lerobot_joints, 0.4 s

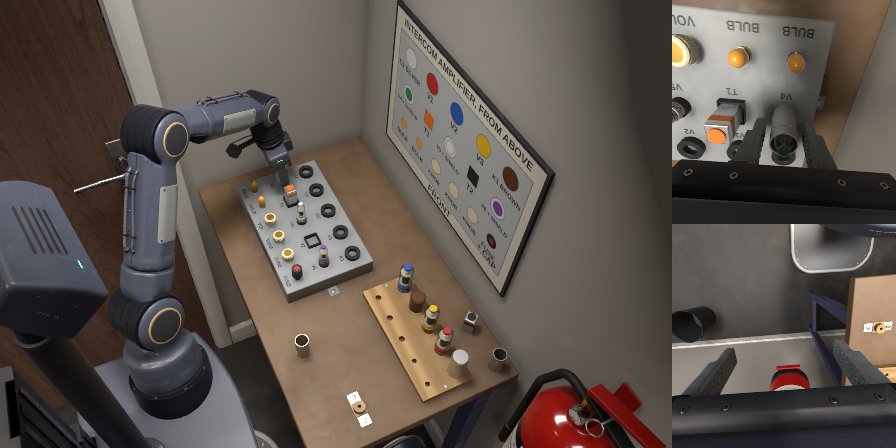R joints -19 -7 -18 107 -22 80 4, 330 -300 222, 1 0 -100, -3 100 0, 110. L joints 29 23 -12 84 -7 54 -36, 435 525 83, 14 1 -99, -3 100 0, 40. Torso joints 495. Camera 166 -464 1224, 23 56 -80, 92 -39 0
{"right_j1.pos": -19.5, "right_j2.pos": -7.2, "right_j3.pos": -18.2, "right_j4.pos": 107.3, "right_j5.pos": -22.4, "right_j6.pos": 80.4, "right_j7.pos": 3.7, "right_grip.pos": 100, "left_j1.pos": 28.6, "left_j2.pos": 23.3, "left_j3.pos": -12.3, "left_j4.pos": 83.7, "left_j5.pos": -6.6, "left_j6.pos": 54.2, "left_j7.pos": -35.9, "left_grip.pos": 37, "t1.pos": 494.6}

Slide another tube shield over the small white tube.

{"right_j1.pos": -19.5, "right_j2.pos": -7.2, "right_j3.pos": -18.2, "right_j4.pos": 107.4, "right_j5.pos": -22.4, "right_j6.pos": 80.3, "right_j7.pos": 3.7, "right_grip.pos": 100, "left_j1.pos": 27.9, "left_j2.pos": 21.9, "left_j3.pos": -12.3, "left_j4.pos": 82.6, "left_j5.pos": -7.0, "left_j6.pos": 56.7, "left_j7.pos": -35.6, "left_grip.pos": 37, "t1.pos": 494.7}
